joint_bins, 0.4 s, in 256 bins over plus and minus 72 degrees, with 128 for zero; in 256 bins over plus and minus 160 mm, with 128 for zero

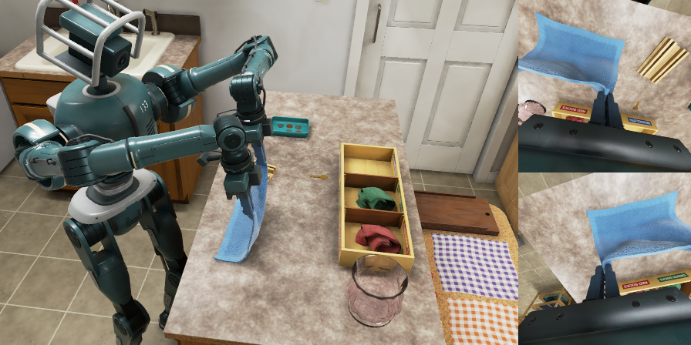R joints 117 8 -102 63 -68 85 -156, 556 -8 176, 17 9 -98, -49 87 0, 4. L joints 122 35 -100 98 106 -96 91, 466 155 183, 18 9 -98, -49 87 -1, 4. Torso joints 473. Base. Camera 1054 -611 900, -48 62 -62, 78 62 1

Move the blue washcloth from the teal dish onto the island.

119 132 123 140 121 117 137 1 117 132 123 136 118 139 130 0 128 128 128 128
